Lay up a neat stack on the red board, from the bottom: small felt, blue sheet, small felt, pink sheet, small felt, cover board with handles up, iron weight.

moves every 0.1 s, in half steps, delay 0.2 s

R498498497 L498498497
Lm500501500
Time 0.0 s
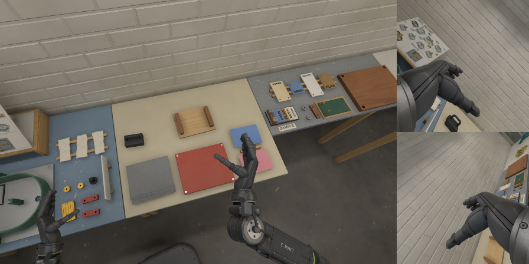C566 R527633298441490580580504560081t513490603i518589604m503590605r489590602l476588586e591669215 L403677266556490582582517446081t513510603i518411604m503411605r489410602l476412586e388748176

Li498500500m500516499r500509501l500502501
Li497500500m500537488r500536496l502520506
L501500497i496500500m501546468r502553473l505545497
Li497500500m502534463r502543457l506551473
Lr502519463l503531461
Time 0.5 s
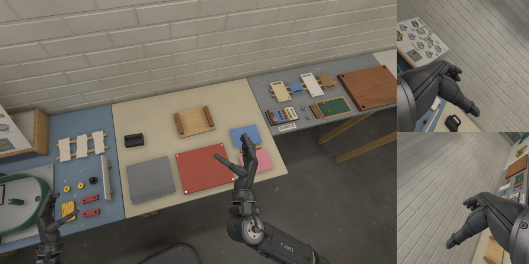C566 R527633298441490580580504560081t513490603i518589604m503590605r489590602l476588586e591669216 L403677266556490582582517446068t513510603i515411604m504449592r489448596l478436591e388748176

Ll501509471
Lm500501495l500500487
Lm500500496r500499496l501500495
Rm500499500
Ri498500500m500484499r500491501l500498501 Lr500500498
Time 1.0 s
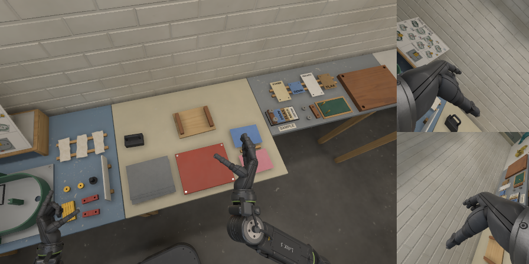C566 R527633298441490580580504560081t513490603i518589604m503590605r489590602l476588586e591669216 L403677266556490582582517446061t513511603i513411604m505464564r491467558l482468551e388748176

Ri496500500m500463488r500464495l502480506 Lr500500499
Ri496500500m501453468r502447473l505455497
Ri497500500m502466463r502458456l506449473
Rr502481463l503469461
Rl501491471
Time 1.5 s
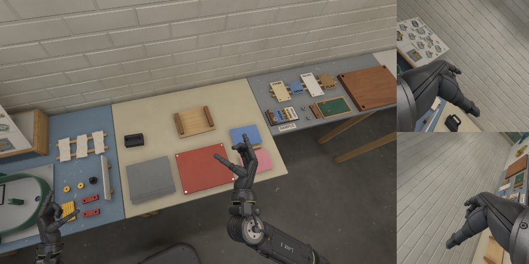C566 R527633298441490580580504560062t513490603i514589604m504540576r491536576l481542582e591669216 L403677266556490582582517446061t513511603i513411604m505463563r491466556l482468550e388748176

Rm500499495l500500487
Rm500500496r500501496l501500495
R500494496 L498494497
R500484496r500500498e500486500 L498486497e500486500
R500470496e500472500 L498470497e500472500
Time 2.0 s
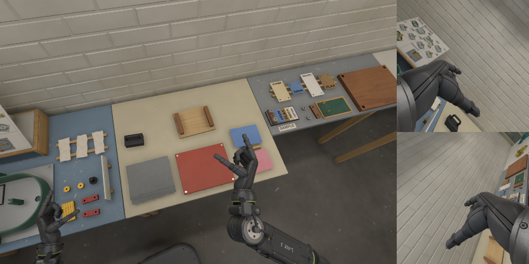C566 R527633298441490580580504560061t513489603i513589604m505537563r491534556l482532550e591669216 L403677266556490582582517446061t513511603i513411604m505463563r491466556l482468550e388748176

R499456498e500456500 L498456497e500456500
R498442497e498452508 L500442496e499446506
R498434497e497452511 L499436498e498442508
R498434497e497450511 L499436498e498440508
R501440497e499448506 L499440498e499444503
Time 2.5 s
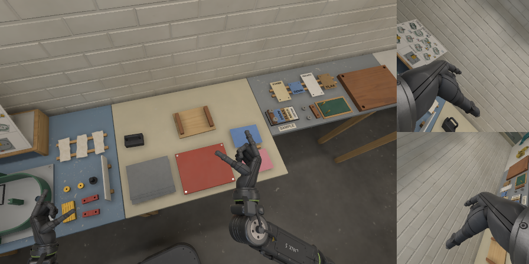C566 R527624298441490580580504560061t513489603i513589604m505537563r492533556l482532550e591662217 L403668266556490582582517446061t513511603i513411604m505463563r491466556l482468550e387739177

R501444497e500446500 L500442496e500444500
R500444496e500444500 L500444496e501446497
R498440497e499444503 L498442497e500444500
R498442497e498444501 L498444497e500444500
R498444497e499446503 L498444497e500446500
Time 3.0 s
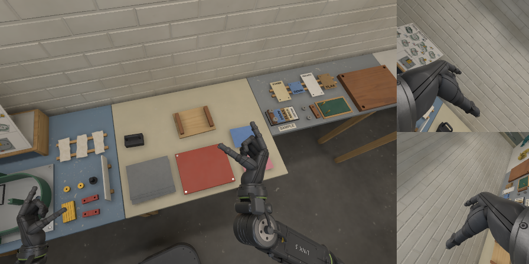C566 R527612298441490580580504560061t513489603i513589604m505537563r492533556l482532550e591650217 L403656266556490582582517446061t513511603i513411604m505463563r491466556l482468550e387727177

R498446497e500446500 L499446498e500446500
R500446496e500446500 L500446496e499446498
R500446496e500446500 L500446496e499446498
R500450496e501444494 L500452496e503450493
R498462497e503446489 L498462497e505456490
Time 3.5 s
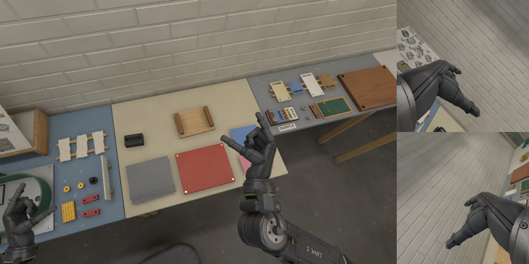C566 R527601298441490580580504560061t513489603i513589604m505537563r492533556l482532550e591639217 L403644266556490582582517446061t513511603i513411604m505463563r491466556l482468550e387716177

R498476497 Le504474491
hold
hold
hold
hold
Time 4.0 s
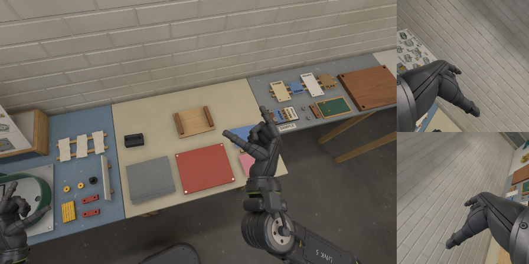C566 R527596298441490580580504560061t513489603i513589604m505537563r492533556l482532550e591632216 L403640266556490582582517446061t513511603i513411604m505463563r491466556l482468550e388711175

R500498496 B501496499
B504488497
B507478495
B510469493
B512461492
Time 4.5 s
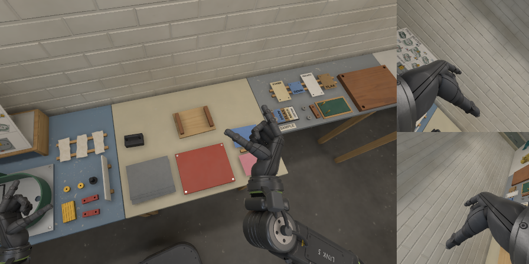C566 R530595300442490581581503559061t513489603i513589604m505537563r492533556l482532550e595632218 L406640269557489582582517445061t513511603i513411604m505463563r491466556l482468550e391710179

B514454490
L504498500 B516447488
B518442487
B519439486
B519437486
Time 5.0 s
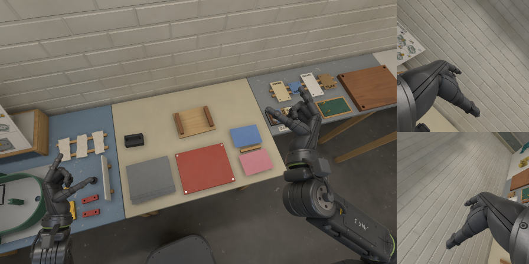C566 R557596315445490583583503556061t513489603i513589604m505537563r492533556l482532550e617632230 L431640289560490580580517442061t513511603i513411604m505463563r491466556l482468550e412710199

B519437486
B519438486
B518440487
B517443488
B516449489
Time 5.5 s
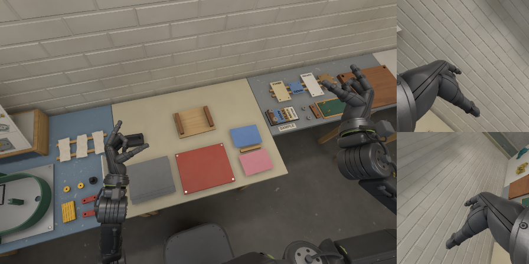C566 R592596333449490585586504552061t513489603i513589604m505537563r492533556l482532550e647632244 L465640313564490576577517438061t513511603i513411604m505463563r491466556l482468550e441711224

B514456490
B511464491
B508472494
B506481496
B503491498
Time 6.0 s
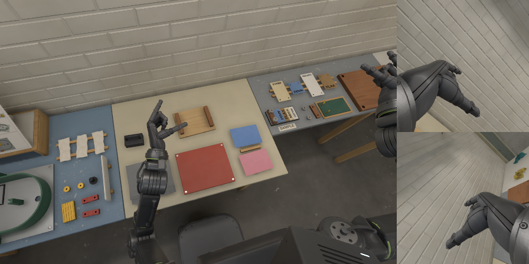C566 R615596343452490587587504549061t513489603i513589604m505537563r492533556l482532550e668632253 L488640328566490574575517436061t513511603i513411604m505463563r491466556l482468550e461711239

hold
hold
hold
hold
hold
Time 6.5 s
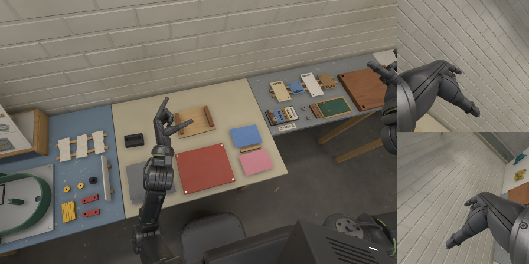C566 R617596344452490587587503548061t513489603i513589604m505537563r492533556l482532550e670632254 L489640329566490574574517436061t513511603i513411604m505463563r491466556l482468550e463710241

hold
hold
hold
R490514499497494495500t500501500i500499500 L492508495495502503500t500499500i500501500
R487532506491488489500t500506501i500494501 L488520496491506508500t500494501i500506501
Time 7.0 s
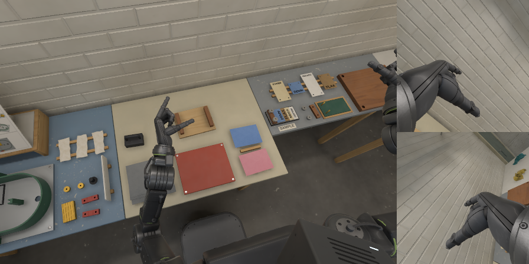C566 R617596344452490587587504548061t513489603i513589604m505537563r492533556l482532550e670632253 L490640329567490574574517435061t513511603i513411604m505463563r491466556l482468550e463710241

R480556510486482481500t500512501i500489501 L479534497482510513500t500488501i500511501
R475570513480476475500t500515501i500485501 L472546494478512518500t500485501i500515501
R469582515477472472500t500513500i500486500 L467552492473514521500t500487500i500514500
R468586517476470470500t500512500i500487500 L465556494472516523500t500488500i500513500
R470588519476470470500t500513500i500489500 L465558494470516524500t500487500i500511500
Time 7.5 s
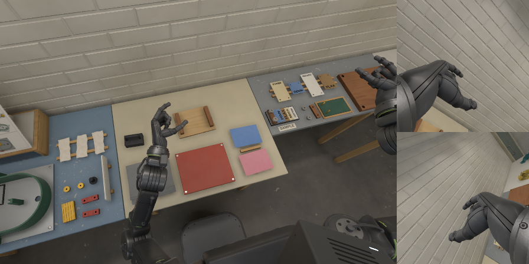C566 R613608347441506581581498559037t513505605i513572605m505537563r492533556l482532550e670630248 L487647328571505570568516429037t513495605i513428605m505463563r491466556l482468550e452706235

R470588519476470470500t500512499i500490499m500500499r500501499l500500499 L466558495470516524500t500488499i500510499m500500499r500500499l500500499
R470588519476470470500t500499500i500499500m500500499r500501500l500501500 L466558495470516524500t500501500i500501500m500500499l500499500
R470588519475470471500t500501500i500499500m501500500 L468558494472516523500t500499500i500501500m501500500
R468588520475470471500t501510498i501489498m500500499r500500499l500500499 L468558494472516523500t501490498i501511498m500500499l501500500
R468588520476470470500t502526493i503474492m500500497r500500497l500500498e494496539 L469558496472516523500t502474493i503525492m500500498r500500498l500500498
